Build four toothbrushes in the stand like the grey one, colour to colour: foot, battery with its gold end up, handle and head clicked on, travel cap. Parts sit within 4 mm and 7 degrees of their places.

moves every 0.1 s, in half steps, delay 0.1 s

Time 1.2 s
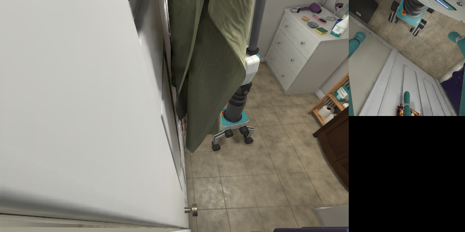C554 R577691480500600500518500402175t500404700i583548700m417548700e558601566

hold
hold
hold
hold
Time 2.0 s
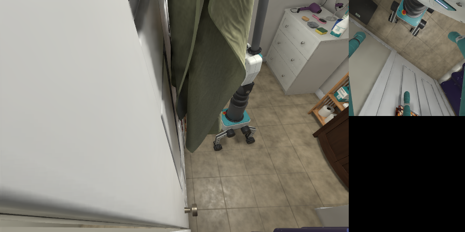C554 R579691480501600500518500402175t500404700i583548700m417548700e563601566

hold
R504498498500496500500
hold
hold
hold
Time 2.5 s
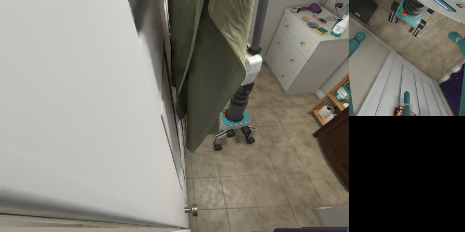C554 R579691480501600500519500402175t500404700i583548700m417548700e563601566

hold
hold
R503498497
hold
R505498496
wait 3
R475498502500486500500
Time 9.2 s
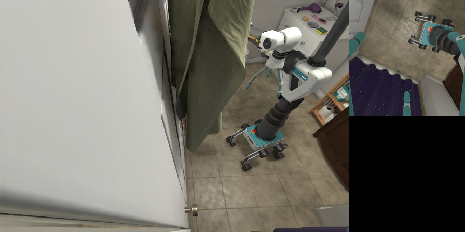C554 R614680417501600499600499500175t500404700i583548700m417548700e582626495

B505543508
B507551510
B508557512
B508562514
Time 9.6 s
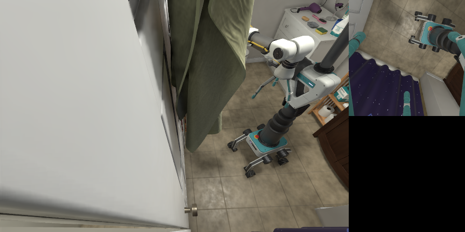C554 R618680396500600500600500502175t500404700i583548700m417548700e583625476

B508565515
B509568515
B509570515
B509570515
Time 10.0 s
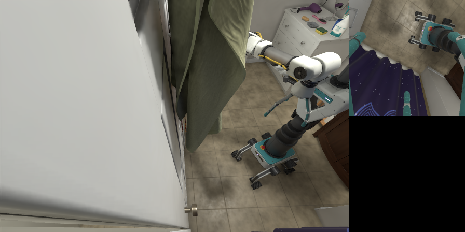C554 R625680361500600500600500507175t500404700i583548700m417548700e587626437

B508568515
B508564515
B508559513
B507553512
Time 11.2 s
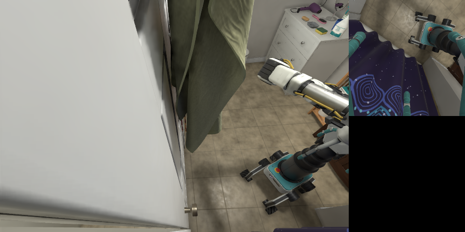C554 R639680313500600500599500514175t500404700i583548700m417548700e595626388

hold
hold
R471508484494506487500t500503500i497499500m503499500 B500500500
R435522476489514474500t500509500i492496500m508496500
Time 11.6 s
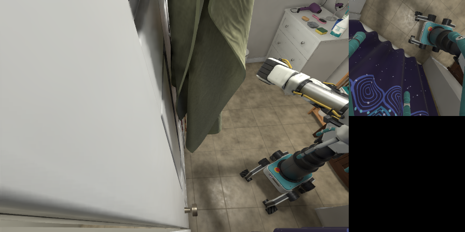C554 R639680312501600499599500514175t500404700i583548700m417548700e595626387

R398536471478520460500t500512500i490494500m510494500
R377546469468522453500t500511500i491494500m509494500
R376554467457522451500t500511500i491494500m509494500
R378560466445520454500t500511500i491495500m509495500
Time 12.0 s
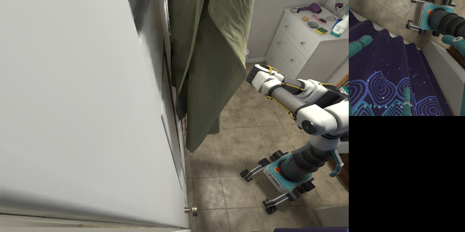C554 R621687306525595482597475504147t500420700i569540700m431540700e587646401

R386566470433516466500t500511500i490495500m510495500
R395568470425514479500t500511500i490495500m510495500
R410566474420512496500t500511500i490494500m510494500
R421564476417512510500t500511500i491494500m509494500
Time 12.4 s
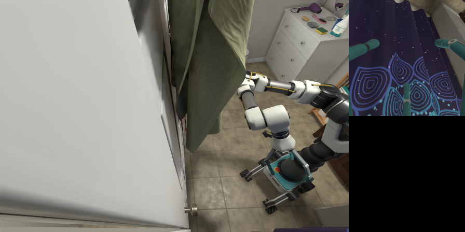C554 R604697299537575445592462510117t500436700i556533700m444533700e588671421

R431562478420512527500t500511500i490494500m510494500e560608616
R440560478425514538500t500511500i490494500m510494500
R445556480431518548500t500511500i490494500m510494500
R452554480437520554500t500506499i492496499m508496499
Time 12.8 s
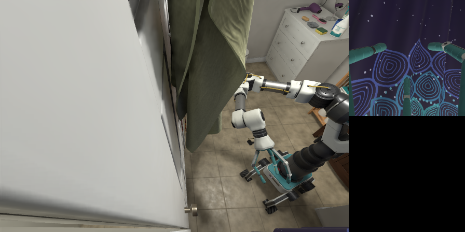C554 R593704294524552418597481516091t500448700i545526700m455526700e595684435

R454552481443526560500t500522496i472484495m528484495
R457550482451528563500t500502500i498499500m502499500
R467538484464528553500t500495501i506503501m494503501
R475524489477524541500
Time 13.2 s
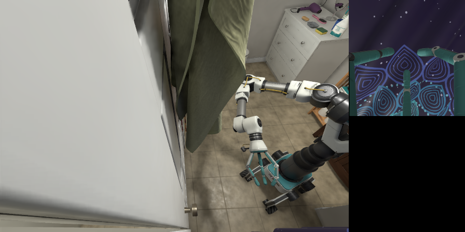C554 R582713289496526403598521501070t500457699i535520699m465520699e606700445

R484516489485520531500
R489514490490518526500
R493512488489516525500i501501500m499501500e485462496
R492510486489518525500e471436489
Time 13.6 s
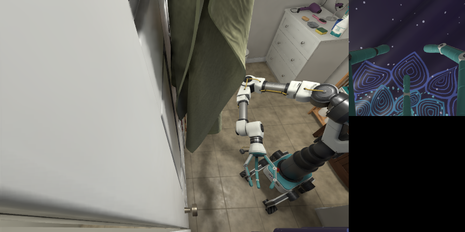C554 R578715288481516403592536488079t500453699i540523699m460523699e606699446

R490510487490520526500e466436478
R484516488495526528500e467458471
R480520489496530530500e472486466
R477524488497534534500e474516457
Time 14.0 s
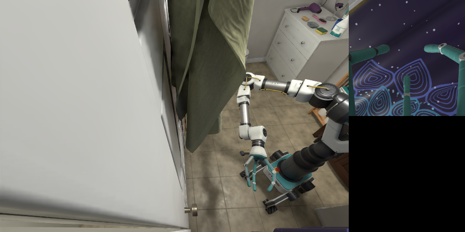C554 R575717287468507406584549475080t500453699i540523699m460523699e600690441

R469526483497544543500e469540435
R462530478501556548500e463560407
R457530473512566547500e461570382
R455528472521572543500e461570362
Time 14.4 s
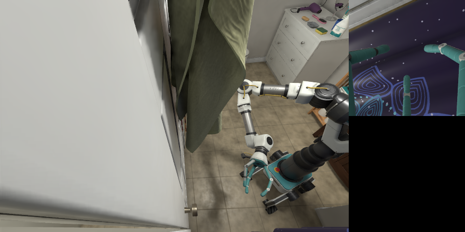C554 R567721284443496418560567456080t500453699i540523699m460523699e594698428

R452524471530574539500e469566350
R449522470539574533500e476558342
R449514468546570525500e484544341
R450512465550568519500e491530342
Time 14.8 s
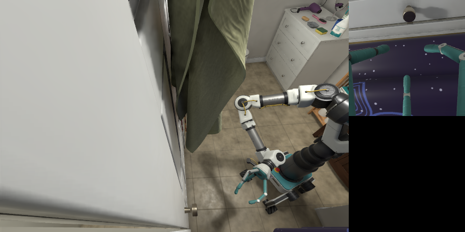C554 R556725281416496446525585454080t500453699i540523699m460523699e589708403

R447508464553566516500
R441506465547556512500
R434504466532538508500
R438502473
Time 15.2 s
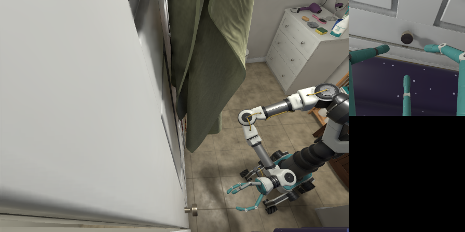C554 R545727277403499475506596474080t500453699i540523699m460523699e590710380

R456500484
hold
hold
R502496499
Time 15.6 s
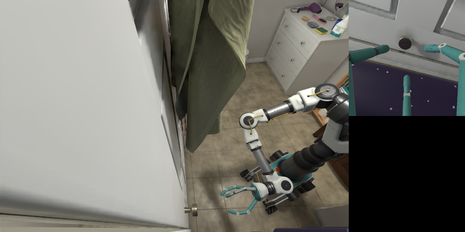C554 R539728276403500478505597475080t500453699i540523699m460523699e590710377

hold
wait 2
Re501508502
R503498497e515538509
Re529570516
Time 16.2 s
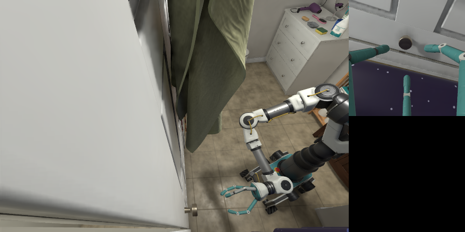C554 R539727276403500478505597475080t500453699i540523699m460523699e590711378

R504498498e543590518
Re551596517
Re558596514
R504498498e563596509
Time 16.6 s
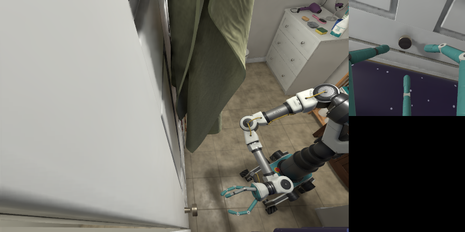C554 R539728275403500478506597476080t500453699i540523699m460523699e598726380

Re569592502
R502498499e574590498
Re579586491
Re584582487
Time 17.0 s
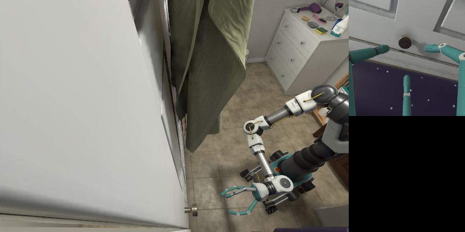C554 R539727275403500478506597476080t500453699i540523699m460523699e606738380

Re590576480
Re590568476
Re570548480
hold
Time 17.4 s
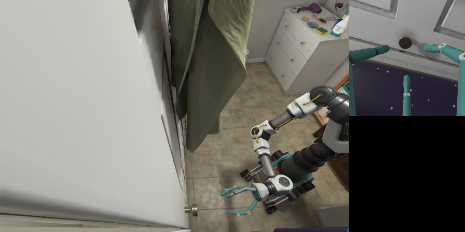C554 R539727275403500478506597476080t500453699i540523699m460523699e620751377

hold
hold
hold
R476494486500506500500
R447492475500514500500
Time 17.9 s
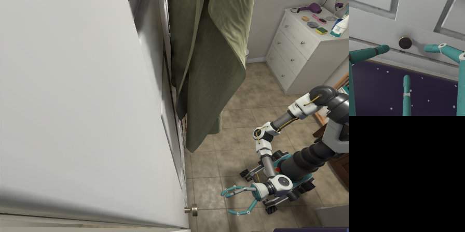C554 R539728276402500478505597476080t500453699i540523699m460523699e625754375

R422490462500520500500
R413492457500522500500
R412488458500522500500
R412488460499522498500
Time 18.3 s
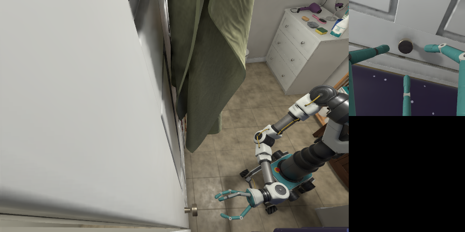C554 R527727271401499489502597475080t500453699i540523699m460523699e621747360

R416490469499516498500
R424494481499510498500
R431496491
R439496496
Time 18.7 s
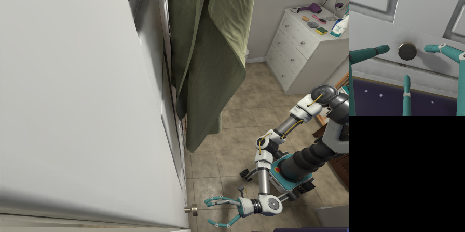C554 R513726267400500498501597475080t500453699i540523699m460523699e618739350

R457496497500500500500
hold
hold
hold
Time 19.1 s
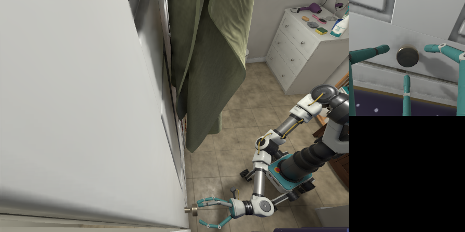C554 R505726266400500498501597475080t500453699i540523699m460523699e616736348

hold
hold
R491498500t500503500i498499500m502499500
R479498498t500505500i496497500m504497500
R471498498t500505500
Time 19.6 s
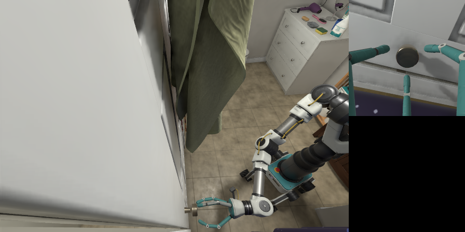C554 R504726266400500498501597474076t500456699i538522699m462522699e615735348

R471498498t500504500i496497500m504498500
R479498498t500507499i491495499m509495499
Rt500502500i498499500m502499500
hold
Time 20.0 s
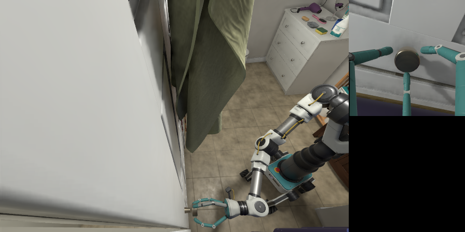C554 R500726266400500498501597475061t500463699i532518699m468518699e614733347

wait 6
R504496498
hold
hold
Rt500505500i496498500m504498500
R503496501
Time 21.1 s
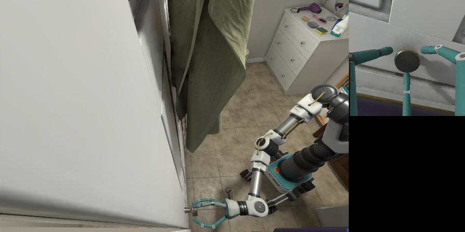C554 R500726266400500498501597475063t500462699i533519699m467519699e614733346

Rt500505500i496498500m504498500
Rt500505500i496498500m504498500
Rt500505500i496498500m504498500
Rt500505500i496498500m504498500
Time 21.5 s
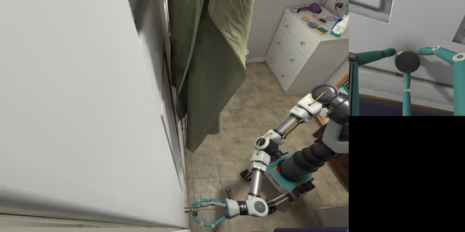C554 R500726266400500498501597475050t500470699i528516699m472516699e614733347

Rt500505500i496498500m504497500
Rt500499500i501500500m500499500
Rt500511497i486492496m514492496
Rt500522493i472484490m528484490
Rt500531489i461478484m538478484
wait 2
R504498498
Rt500528491m537479485
hold
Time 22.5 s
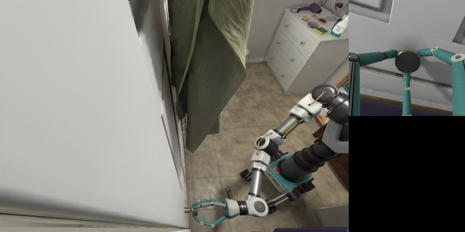C554 R499726266400500498501597475044t500474698i526515699m475514699e614733347

hold
R504498498518500501500
R504498498536500502500
R504498498555500502500
R504498498569500502500i464476485m539481485
R504498498580500502500
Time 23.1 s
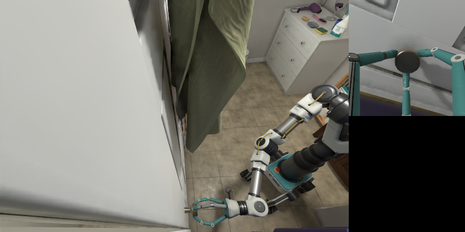C554 R500726266400501498501600494044t500474698i524516699m474513699e613732347

R504498498584500502500
R504498498585500504500i465475484m540483484
R502498499582500503500
R502498499575500502500
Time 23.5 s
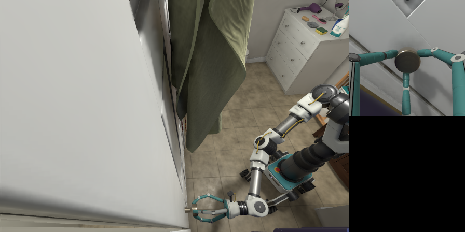C554 R500726266400500498499592540044t500474698i524516699m474513699e611731348

R504498500563500503500
R519498503542498501500i466474485m540484485
R537498505522494501500
R561498510507492501500i467472485m542486484
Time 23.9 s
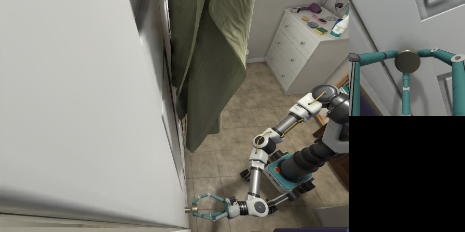C554 R500726266400500497499575567044t500474698i523517699m473512699e610731350

R582498512498488501500e506542558
R599500517489486500500i469471485m543488484
R613500522479484498500
R627500529472482497500
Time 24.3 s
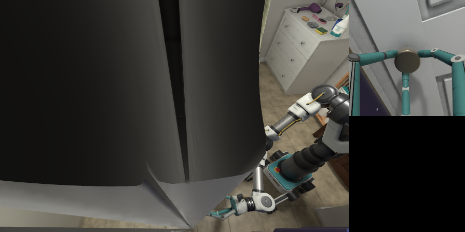C554 R513726267400500490494576565044t500473698i524516699m474513699e612739361

R636498536465480496500
R640500541463478495500
R643500546462478493500
R641500551463478490500
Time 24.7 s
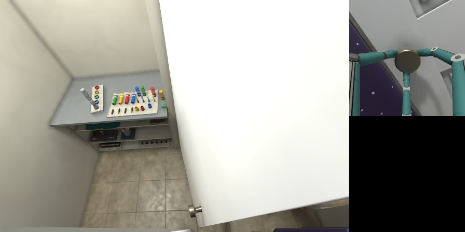C554 R535726272402500479490587547044t500473698i525515699m475514699e620750375

R638500555462478488500
R636500560464478488500
R633500564464480488500
R625500565466480487500
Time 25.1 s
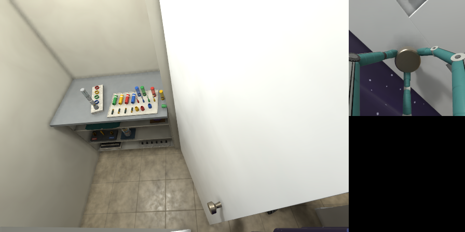C554 R557726280406501466491596526044t500473698i527514699m476514699e630757390

R615500563468482486500i464475484
R600500558473482488500
R584500552475486489500e539504583
R568502544481488491500
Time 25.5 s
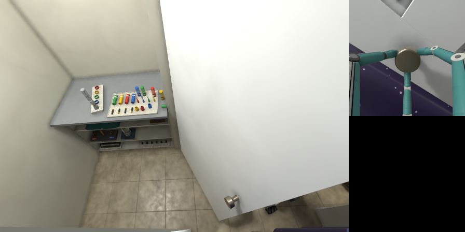C554 R574726288410501457496599510044t500473698i527514699m477515699e637760401

R553502536483492492500
R534502522491494495500
hold
Ri463476484m538484485
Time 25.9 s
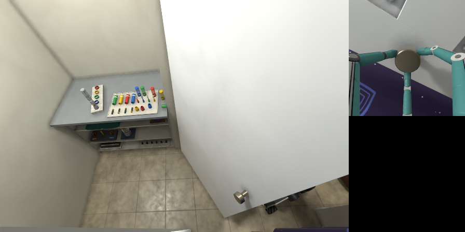C554 R585725294413500451500600499044t500473698i527514699m477515699e642760411

R500502500
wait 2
R499502498
R498502496500500500500
R498502495 B498499498
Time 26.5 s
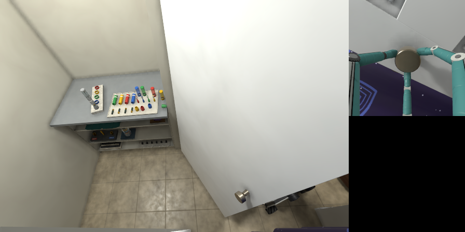C554 R585725295413500451500600499044t500473698i527514699m477515699e642760411

R496502491i462477484m537483485 B497499497
R495502489 B496499497
R494502487500498500500 B495500496
R492502482 B494499495
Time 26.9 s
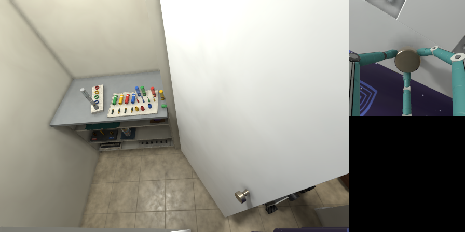C554 R585726295413500451500600499044t500473698i526514699m476514699e644760412

R491502480 B493499494
R489502476502498499500 B493499494
R486502473502496499500 B492499493
R487500471 B491498492
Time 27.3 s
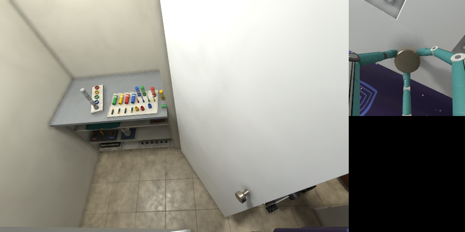C554 R585726295413500451501600499044t500473698i526514699m476514699e646760412

R485502467500496500500 B489498491
R483502466500496500500t500528491m539485484 B489498490
R482502464500496500500 B488498490
R481502462500496500500 B488498489
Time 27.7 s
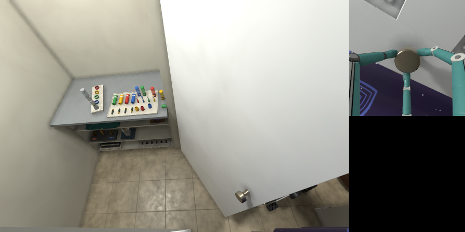C554 R586725295413500451501600499044t500473698i526515699m476514699e648760412

R480502459500496500500 B487498489
R479502457502494499500 B487498488
R476502456503494501500 B486498488
R475500454502494499500 B485498487
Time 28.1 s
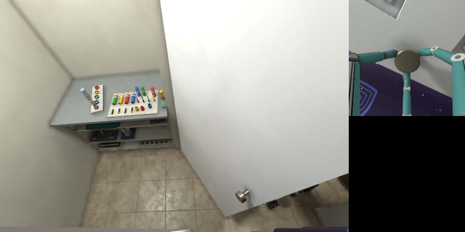C554 R586726295413500451501600499044t500473698i526515699m476514699e653760413

R475502452500496500500 B484497487
R476500450500494500500 B484497486
R476502450500494500500 B484497486
R473502449502494499500 B483498485
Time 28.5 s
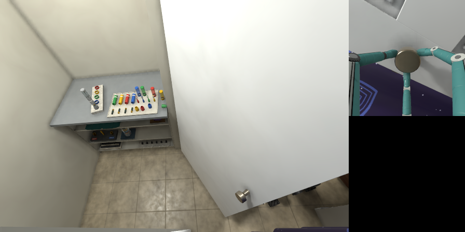C554 R586726295413500451501600498044t500473698i526515699m475514699e658759413

R473502449502494499500 B483498485
R472500447502494499500 B483498485
R472502447501494502500 B483497485
R471502445501494502500t500527492i463475483m540485484 B482497485
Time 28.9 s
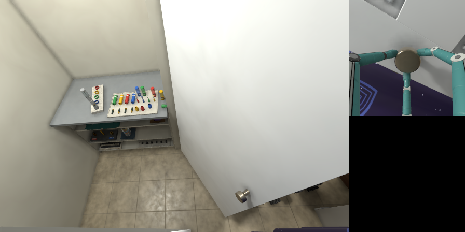C554 R586726295413500451501600499044t500473698i525515699m475514699e663758413

R471502445500494500500 B482497484
R469500446502494499500 B482497484
R469500446502494499500 B482497484
R469500446502494499500 B482497485
